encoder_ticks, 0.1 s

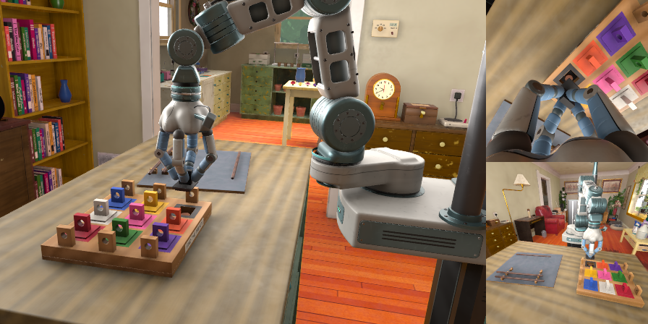R joints -35 18 6 115 1 59 15, 509 194 114, 0 0 -100, 100 3 0, 22, tips 0 -20 157, 10 0 157, 0 21 157, -9 0 157. Torso joints 585. Base. Camera 230 978 396, 19 -94 -29, -98 -21 4
1645,2251,2118,3358,2054,2715,2224,22,0,-20,157,10,0,157,0,21,157,-9,0,157,585,0,0,2048

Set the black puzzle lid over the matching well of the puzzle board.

1636,2249,2132,3365,2049,2692,2240,7,0,-12,153,-1,-1,151,-1,8,151,3,-1,151,585,0,0,2048
